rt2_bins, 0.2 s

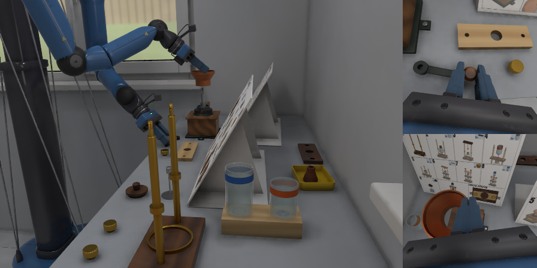R 547 128 270, 71 25 -66, 33 -94 1, 1. L 421 -1 28, 70 -11 -70, -15 -99 0, 23. Base. Camera 774 -1148 397, -18 94 -28, 98 18 -3

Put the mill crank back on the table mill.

0 129 128 123 129 128 129 254 128 128 128 128 128 128 255 128 128 128
